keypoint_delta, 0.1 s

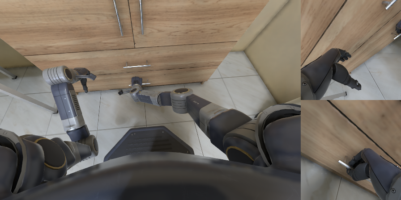R -116 755 502, -4 94 35, -9 -35 93, 0, tips 15 40 123, 21 47 123, 5 47 120, -12 50 120, -28 55 109. L -359 544 372, -14 99 -1, 9 0 -100, 92, tips 15 7 125, 21 -101 125, 4 -100 126, -13 -101 122, -28 -100 105. Base. Head -5 64. Camera 925, 0 90 43, 100 0 0

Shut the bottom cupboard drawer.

R502491506501500502502500502t501504499i500499500m500500500r500500500l500500500 L500500500500500495500500504t500500500i500500500m500501500r500500500l499500500
